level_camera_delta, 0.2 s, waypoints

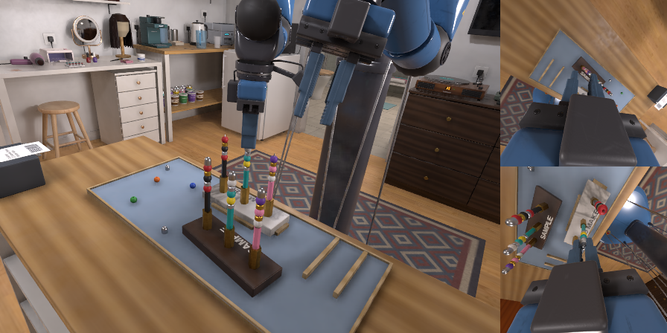R 14 226 567, 0 100 0, 6 0 100, 11. L 85 99 356, -22 94 -26, -96 -17 20, 23. Base. Camera 404, 3 45 89, 100 -7 0

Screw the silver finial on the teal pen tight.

R500500500500554500497 L500500500 B500500500
